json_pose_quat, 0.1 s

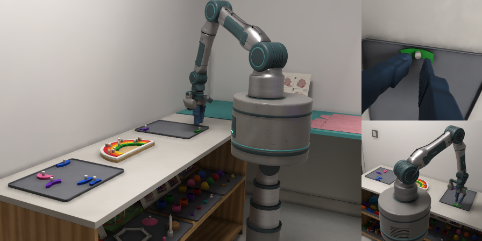R 359 -397 818, 0 1 -100, 49 87 1, 18. Base. Camera 195 1769 1332, 11 -97 -23, -99 -12 2
{"arm": {"position": [0.359, -0.397, 0.818], "rotation": [0.002, -0.252, -0.968, -0.003], "gripper": 0.018}, "base": [0.000, 0.000, 0.000]}

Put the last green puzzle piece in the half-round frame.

{"arm": {"position": [0.360, -0.396, 0.817]}}
